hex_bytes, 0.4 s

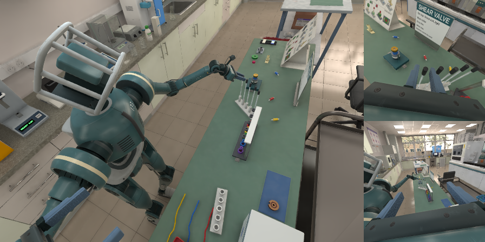R -190 321 78, 62 10 78, 78 -15 -60, 110. L 301 712 938, 85 52 6, 8 -1 -100, 27. Base. Camera 924, -9 75 65, 99 12 0

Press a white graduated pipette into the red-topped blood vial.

800800800800800800000809800830800800800C22800800800
